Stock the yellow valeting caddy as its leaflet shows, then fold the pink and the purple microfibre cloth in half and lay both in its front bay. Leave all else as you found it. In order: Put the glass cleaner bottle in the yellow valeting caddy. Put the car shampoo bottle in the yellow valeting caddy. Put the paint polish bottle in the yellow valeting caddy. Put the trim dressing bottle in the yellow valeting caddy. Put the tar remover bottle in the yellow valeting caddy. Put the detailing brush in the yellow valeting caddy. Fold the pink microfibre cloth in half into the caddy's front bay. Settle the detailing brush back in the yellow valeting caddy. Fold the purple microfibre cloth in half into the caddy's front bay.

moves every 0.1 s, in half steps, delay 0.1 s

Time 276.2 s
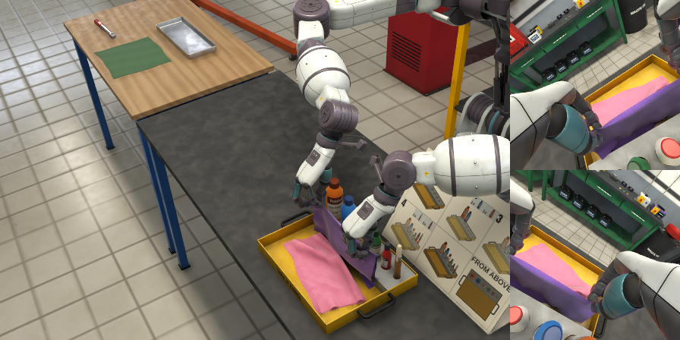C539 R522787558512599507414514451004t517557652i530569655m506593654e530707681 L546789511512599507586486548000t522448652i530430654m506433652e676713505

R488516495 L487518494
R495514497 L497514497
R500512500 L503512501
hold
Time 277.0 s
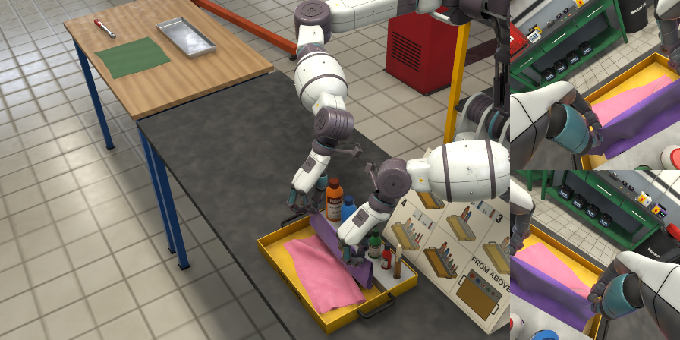C539 R520790557512599507414514451004t517557652i530569655m506593654e530709680 L545793510512599507586486548000t522448652i530430654m506433652e674714506

hold
R500490500 L499488498
R501480502e499482503 L500474500
R503468503 L503462501
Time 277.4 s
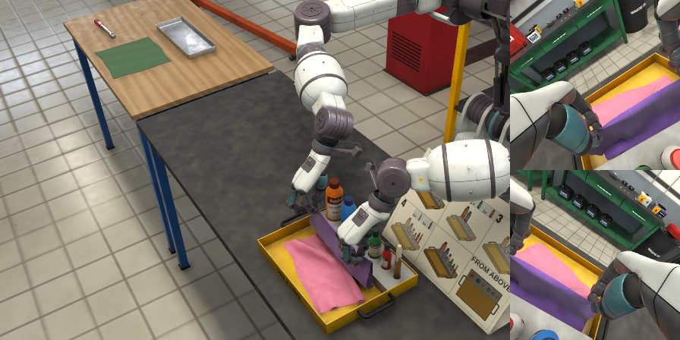C539 R520788557512599507414514451004t517557652i530569655m506593654e530707680 L544790510512599507586486548000t522448652i530430654m506433652e674713506

R508466506 L509458503
R513472508 L514464506
R518478509 L518474509
R518488511 L520488510
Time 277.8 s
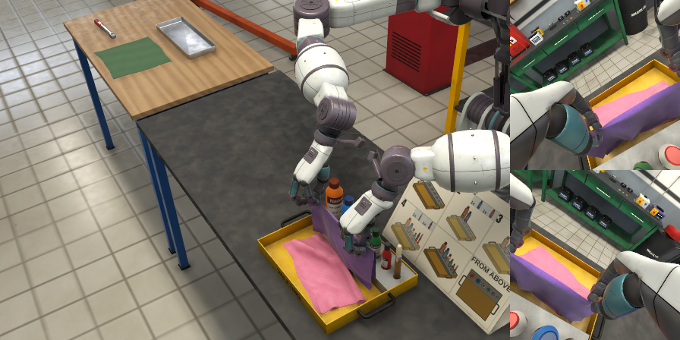C539 R523782558512599507414514451004t517557652i530569655m506593654e530704682 L547783512512599507586486548000t522448652i530430654m506433652e677710505

R518496511 L519496508
R515502508500500500500 L514502506
R510504505 L510504505
hold
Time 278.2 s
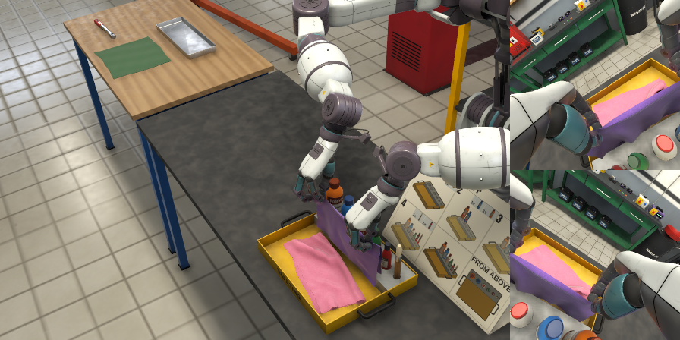C539 R526782560512599507414514451004t517557652i530569655m506593654e529704684 L551782513512599507586486548000t522448652i530430654m506433652e680710504

hold
hold
hold
hold
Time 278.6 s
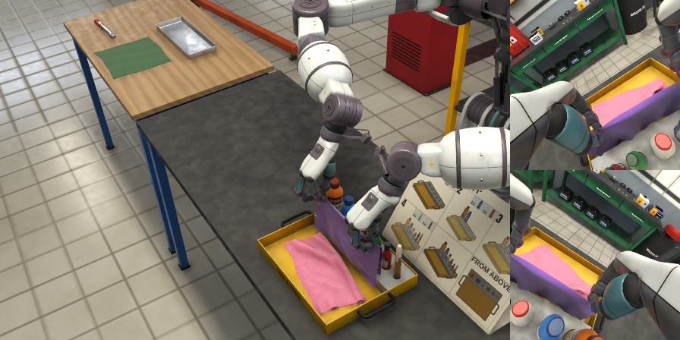C539 R526782560512599507414514451004t517557652i530569655m506593654e529704684 L551783514512599507586486548000t522448652i530430654m506433652e680710504

hold
hold
hold
hold
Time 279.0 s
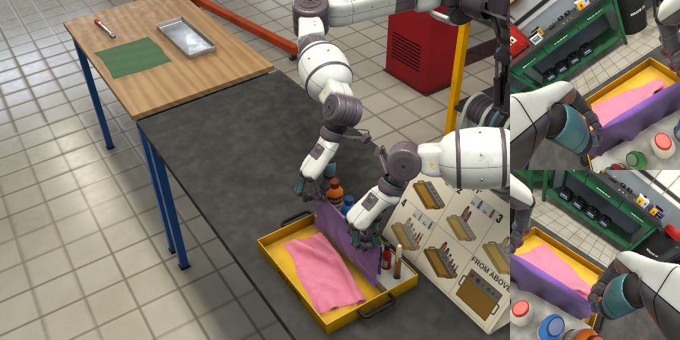C539 R526782560512599507414514451004t517557652i530569655m506593654e529704684 L551783514512599507586486548000t522448652i530430654m506433652e680710504

hold
hold
R500508500 L500506500
R498514501 L500512500
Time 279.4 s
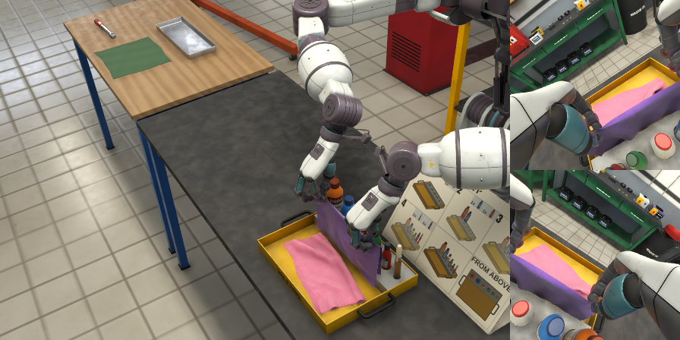C539 R526783560512599507414514452004t517557652i530569655m506593654e529704684 L551783514512599507586486548000t522448652i530430654m506433652e680710504

R497516499 L499516498e496500499
R496512495e500500494 L496512495
R491508492e501496491 L489508491
R484502488 L484504488
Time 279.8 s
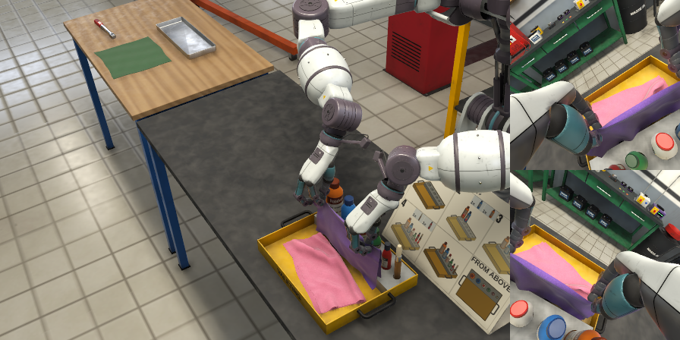C539 R525785559512599507414514451004t517557652i530569655m506593654e529705682 L549786513512599507586486548000t522448652i530430654m506433652e679710504

R475504487501502502500 L479504486
R470504484499502503500 L473504481499500503500
R469504483497500505500 L469506481497500505500
R472508484497498505500 L472510484497500505500
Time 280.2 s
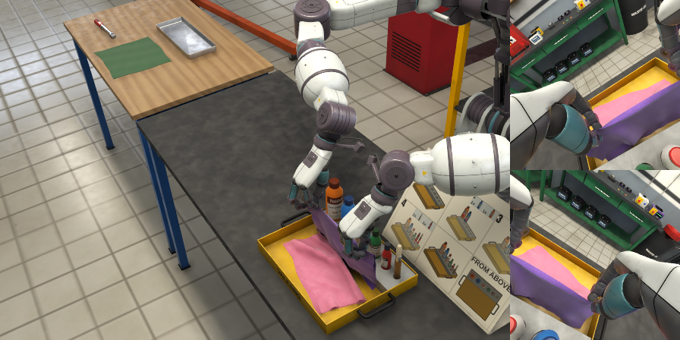C539 R519786556510599506413512452004t517557652i530569655m506593654e530706680 L544787509511599506587488548000t522448652i530430654m506433652e674712505

R479512488497500505500 L481516487497500505500
R489512493497500505500 L489520493497500505500
R501512497497500505500 L501524497497500505500
R512508505497500505500e500498506 L512524505497500505500
